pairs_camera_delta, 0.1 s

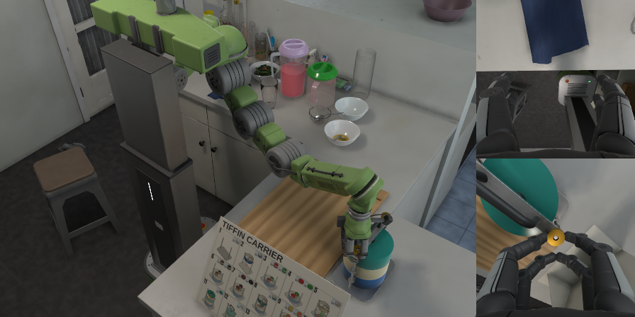R 321 255 1277, 4 75 66, 0 66 -75, 22, tips 18 -18 146, 18 20 147, -18 6 143, -18 -6 143. L -111 -392 2122, 4 75 66, 75 42 -52, 126, tips 18 74 147, 18 -74 147, -18 -74 147, -18 74 147. Base. Camera 1253, -5 -75 -66

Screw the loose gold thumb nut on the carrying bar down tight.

R: position x=+0 y=+1 z=-1 rotation rx=-0.3 ry=-4.9 rz=-4.2 grip=-13 thumb thumb_x=+0 thumb_y=+0 thumb_z=+0 | L: position x=+0 y=+0 z=+0 | base forward=+0 left=+0 turn_left=+0.0
